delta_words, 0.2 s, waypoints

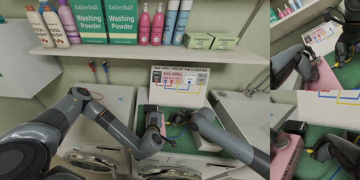R 237 603 349, -55 82 -19, 20 35 92, 0, tips 23 41 123, 25 65 124, 6 44 75, -13 41 67. L 139 532 336, 25 85 46, -9 49 -87, 12, tips 17 -28 107, 26 -68 109, 6 -44 75, -13 -40 67. Base. Camera 628, 0 66 75, 100 0 0

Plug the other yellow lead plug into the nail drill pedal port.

R left 3 down 1 away 1 tipaway 0t503516493i499487496m500500498r500500499 L right 1 down 7 away 2 tipaway 1 open 8t502508502i500500500m500500499r500500499 B500500499
